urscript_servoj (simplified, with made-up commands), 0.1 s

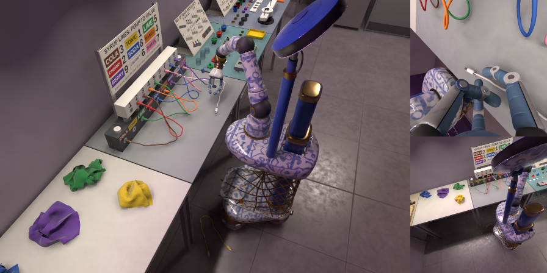R joints 41 31 -2 101 29 78 38, 409 -165 939, 1 61 -79, -9 -79 -61, 25, tips 0 28 102, 15 9 147, -15 8 146. Torso joints 497. Base. Camera -143 1226 2169, 27 -62 -74, -92 -39 -1
servoj([0.7182, 0.5444, -0.0339, 1.7563, 0.5018, 1.3544, 0.6693])
rq_move(209)
set_thumb([0.000, 0.028, 0.102])
set_index([0.015, 0.009, 0.147])
set_middle([-0.015, 0.008, 0.146])
set_torso([0.497])
set_base([0.000, 0.000, 0.0000])

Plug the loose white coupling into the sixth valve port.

servoj([0.7009, 0.5246, -0.0062, 1.8480, 0.3985, 1.3175, 0.4929])
set_thumb([0.000, 0.028, 0.101])
